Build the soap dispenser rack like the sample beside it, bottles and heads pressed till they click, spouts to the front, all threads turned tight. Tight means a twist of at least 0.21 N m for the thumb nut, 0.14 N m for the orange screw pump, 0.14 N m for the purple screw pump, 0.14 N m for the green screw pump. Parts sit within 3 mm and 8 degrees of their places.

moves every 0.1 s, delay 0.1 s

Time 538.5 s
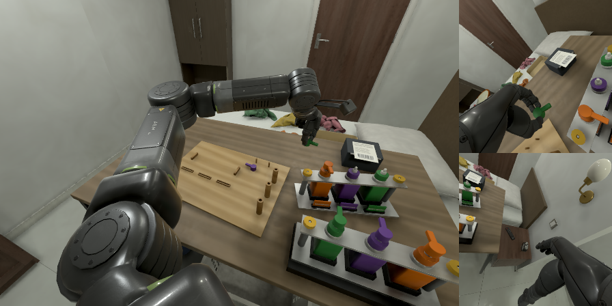C538 R619548213500600500582500558096t515488623i521606624m504606625r487607622l472604602e571511125 L561585377499600500435500424016t516466623i524434625m506436624r490457556l478459551e464544358 E554537

L537488483500521499500e526494499
L537489483500520500500e528495499
L537489482500520500500
L538490481500520499500
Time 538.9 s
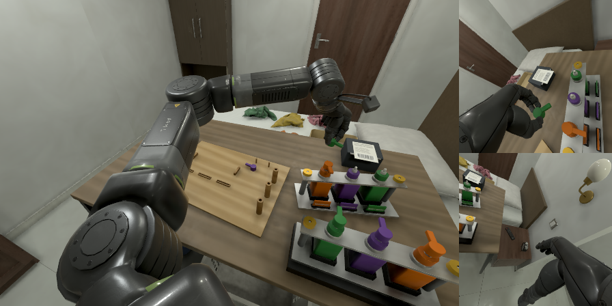C538 R619548212500600500582500558096t515488623i521606624m504606625r487607622l472604602e571511125 L576581370499600500416499446016t516466623i524434625m506436624r490457556l478459551e475541357 E554537

L538491481499520499500
L537494482500520500500
L537497482500520500500t501483494i498510497
L538500482500521499500t501480492i498512496m499510496
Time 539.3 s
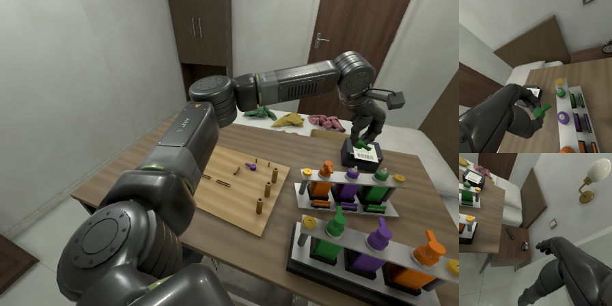C538 R619548212500600500582500558096t515488623i521606624m504606625r487607622l472604602e571511125 L591578362499600500404499472016t516466623i524434625m506436624r490457556l478459551e489541355 E554537

L537505482500520499500t502477491i498513496m499511496e537505486
Re501501500 L533511484500520499500t502476490i498514496m499512495e535507485
L526518487500519500500t503475489i498515495m500512495
L518524491500516500500m500513495
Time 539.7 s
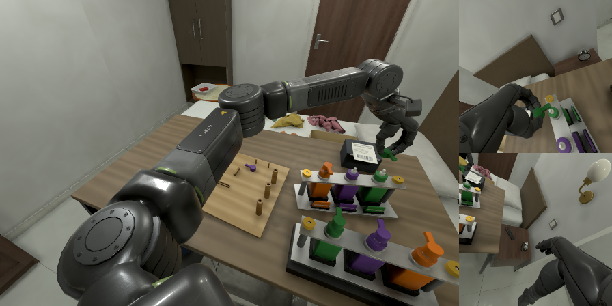C538 R619548213500600500582500558096t515488623i521606624m504606625r487607622l472604602e571511126 L606582355500600499400500501015t515465623i523434625m505436624r490457556l478459551e504544349 E554537

L511518495500512499500
L504512498501507499500t502478491i498514496m500511496
L499505500t502481493i498512497m500510496
L498500500t501484494i498511497m500508497
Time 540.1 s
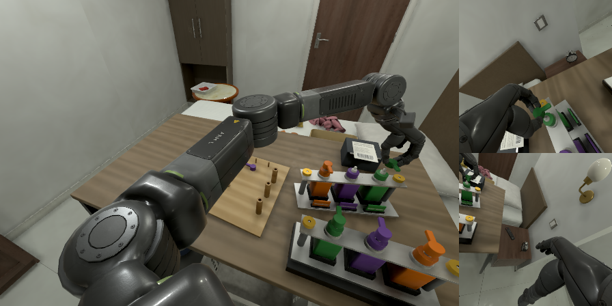C538 R619548212499600500582500558096t515488623i521606624m504606625r487607622l472604602e571511125 L611588353500600500401500516015t515465623i524434625m506436625r490457556l478459551e511549345 E554537

L498499500500500500500
hold
hold
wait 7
L497499501
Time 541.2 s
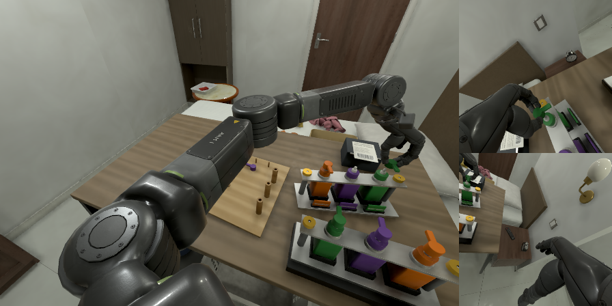C538 R619548212499600500582500558096t515488623i521606624m504606625r487607622l472604602e571511125 L611589353500600500401500516016t515466623i523434625m506436625r490457556l478459551e511549345 E554537

hold
L497499501
hold
hold
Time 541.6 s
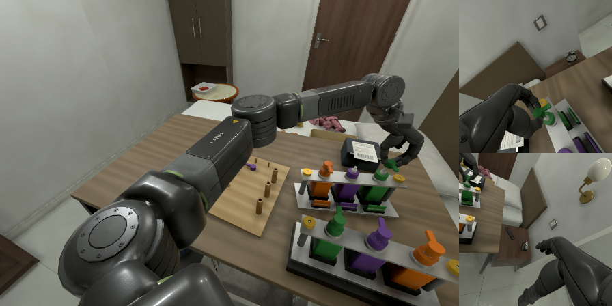C538 R619548212499600500582500558096t515488623i521606624m504606625r487607622l472604602e571511125 L610589353500600500401500516016t515466623i523434625m506436625r490457556l478459551e511549346 E554537

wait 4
L497502500500500499500
L495505499500500498500
L495507500
L498506500
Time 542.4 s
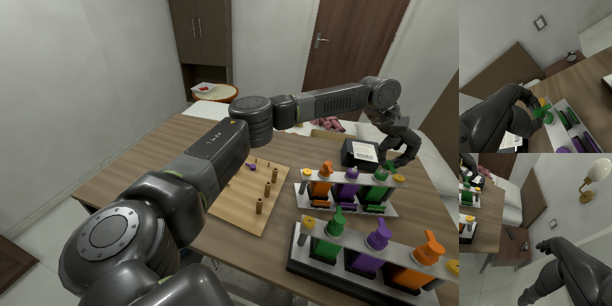C538 R619548212499600500582500558096t515488623i521606624m504606625r487607622l472604602e571511126 L609590353501600500401501516016t515466623i523434625m506436625r490457556l478459551e509550347 E554537

L499504500
L499502500
Lt501482493i499512496m500509496
Lt502479492i499513496m500511496
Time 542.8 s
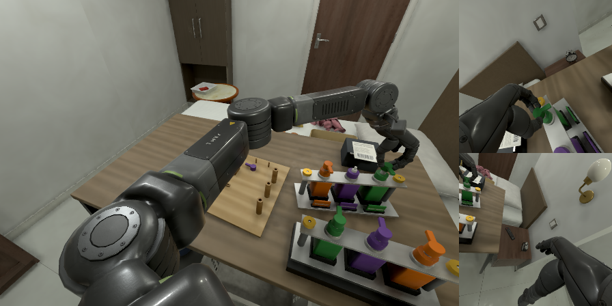C538 R619548213500600500582500558096t515488623i521606624m504606625r487607622l472604602e571511126 L609592353502600500401502516015t515466623i523435625m506436625r490457556l478459551e509551347 E554537

Lt503476490i498514495m500512495
Lt503475489i497515495
L499501500
L499503500i498515495m500512495
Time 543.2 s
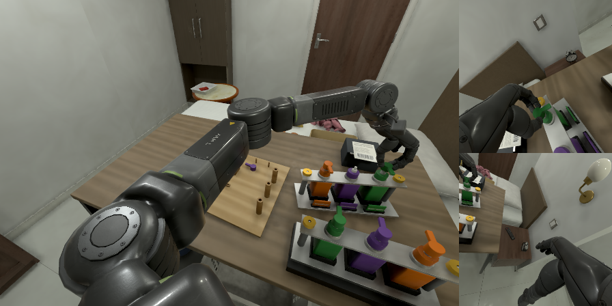C538 R619548213499600500582500558096t515488623i521606624m504606625r487607622l472604602e571511126 L609592353502600500401502516015t515465623i523435625m506436624r490457556l478459551e509551347 E554537

L499506500
L499508500
L499510501
L499510500
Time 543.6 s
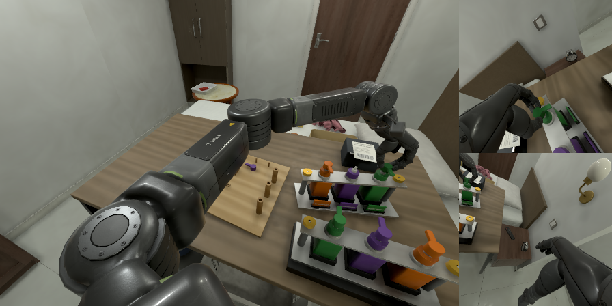C538 R619548213500600500582500558096t515488623i521606624m504606625r487607622l472604602e571511126 L609593353502600500401502516015t515465623i524435625m506436624r490457556l478459551e509552347 E554537

L499510500
hold
hold
L498504501t503480493i498512497m500510497
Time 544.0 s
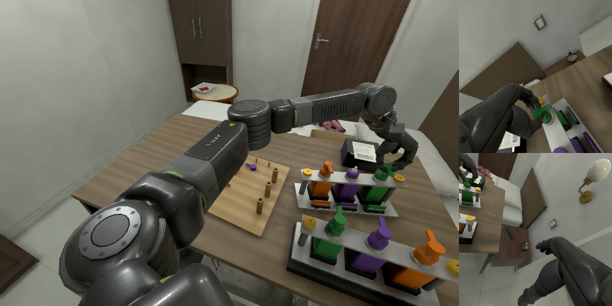C538 R619548213500600500582500558096t515488623i521606624m504606625r487607622l472604602e571511126 L610593353503600500401503516015t514465623i524435625m506437624r490457556l478459551e509552348 E554537

L498500501t502486496i498508498m500506498
L499500500t501495499i499503499m500503499
Lt500501500i500500499m500500499
Li500499500m500499500
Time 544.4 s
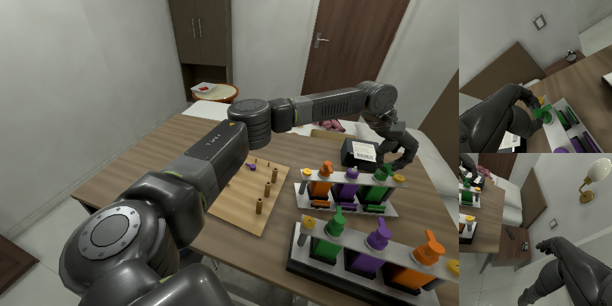C538 R619548212499600500582500558096t515488623i521606624m504606625r487607622l472604602e571511125 L609592353502600500401502516017t515467623i523434625m506436625r490457556l478459551e509552347 E554537

Lt500501499i500498500m500498500
Lt500502499i500498500m500498500
Lt500503500i500497500m500497500
Lm500497500
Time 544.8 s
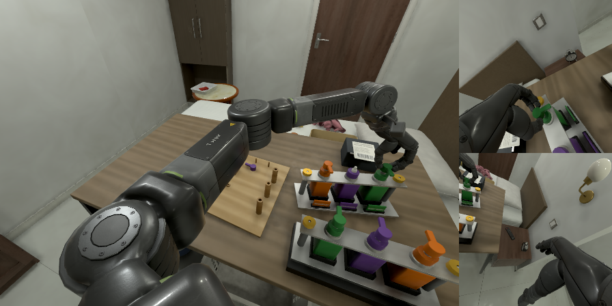C538 R619548212499600500582500558096t515488623i521606624m504606625r487607622l472604602e571511125 L609593353501600500401501516022t514469623i524432625m506433625r490457556l478459551e509552347 E554537

Lt500502500i500499500m500498500
L499494500t500504501i500501500r500501502l500501504
L500489500t500504501i500501500r500502506l500501503
L500486500500500501500t501504501r500502504l501502506
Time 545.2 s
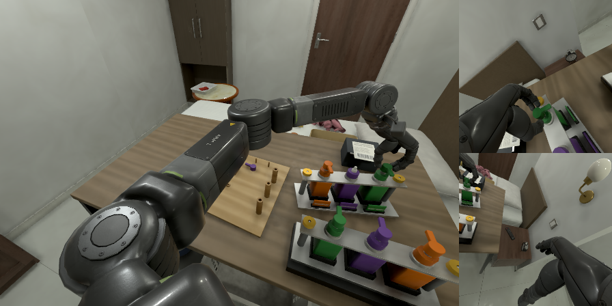C538 R619548212499600500582500558096t515488623i521606624m504606625r487607622l472604602e571511125 L609592353501600500401501516027t514473623i524431625m506431625r490457557l478459553e509552347 E554537

L500488499i500499501m500500501r500502506l501501504
L500492499r500501505l500500503
Ll500500502
Lr500500502
